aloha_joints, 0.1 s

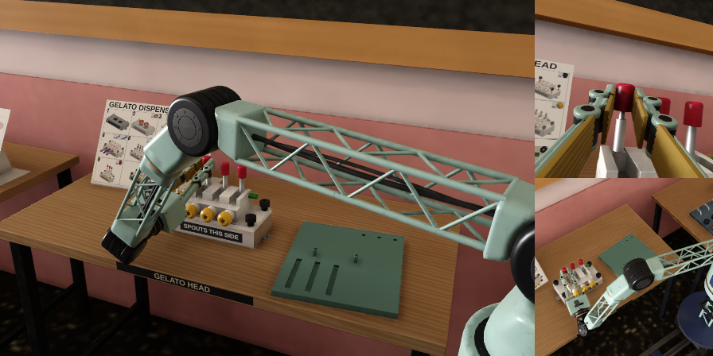R joints 14 81 67 -102 103 148, 876 -539 188, -18 -94 30, -98 19 -1, 23. Torso joints 229. Base. Camera 206 712 765, 32 -86 -40, -93 -36 2
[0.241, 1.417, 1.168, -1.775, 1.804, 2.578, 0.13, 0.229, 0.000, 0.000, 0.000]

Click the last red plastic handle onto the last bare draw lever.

[0.239, 1.419, 1.163, -1.773, 1.797, 2.575, 0.08, 0.229, 0.000, 0.000, 0.000]
